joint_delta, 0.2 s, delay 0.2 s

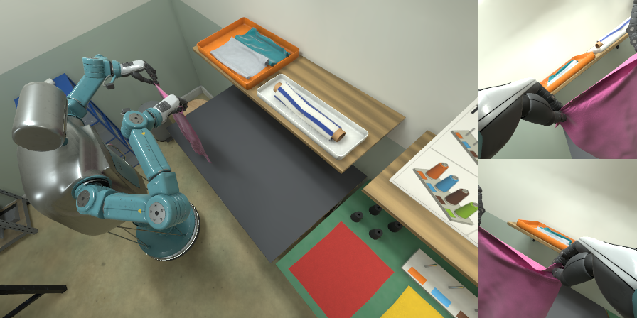R joints 115 53 -73 131 65 -74 84, 473 -114 452, 34 36 -87, 92 5 38, 0, tips 13 51 120, 22 53 124, 4 58 126. L joints 100 37 -53 129 56 -103 74, 471 113 449, 36 -16 -92, -93 5 -37, 0, tips 14 -41 125, 22 -50 126, 4 -46 124. Torso joints 301. Base. Camera 366 -780 1073, 21 47 -86, 79 -60 -13

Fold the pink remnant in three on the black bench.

R499504501500502502497500t505519489i497482491m501488494 L501497498498499499501500t505464481i496524488m501508496 B495529500
